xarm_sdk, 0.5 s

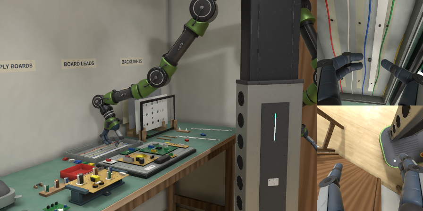R 50 -291 765, -36 -9 -93, 17 97 -16, 126, tips 0 -75 146, 12 74 147, -12 74 147. L 275 662 813, 3 3 -100, -68 -74 -5, 37, tips 0 31 131, 12 -22 130, -12 -22 130. Base. Camera -1396 683 1267, 98 -16 -15, -16 -99 -2
right.set_servo_cartesian([50.2, -291.0, 764.6, -170.1, -19.6, 166.6])
right.set_gripper_position(850)
right.move_thumb(0.0, -74.9, 145.6)
right.move_index(11.5, 73.7, 146.7)
right.move_middle(-11.5, 73.7, 146.7)
left.set_servo_cartesian([274.8, 662.3, 813.3, -177.3, 0.0, -42.5])
left.set_gripper_position(247)
left.move_thumb(0.0, 31.5, 130.6)
left.move_index(11.5, -22.2, 130.4)
left.move_middle(-11.5, -22.3, 130.4)
base.move(0.0, 0.0, 0.0)

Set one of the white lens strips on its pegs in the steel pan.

right.set_servo_cartesian([50.0, -291.0, 764.7, -170.1, -19.6, 166.7])
right.move_index(11.5, 73.6, 146.8)
right.move_middle(-11.5, 73.6, 146.8)
left.set_servo_cartesian([273.1, 651.1, 807.8, -180.7, 0.0, -42.1])
left.set_gripper_position(182)
left.move_thumb(0.0, 22.9, 127.7)
left.move_index(11.5, -19.4, 129.3)
left.move_middle(-11.5, -19.4, 129.2)
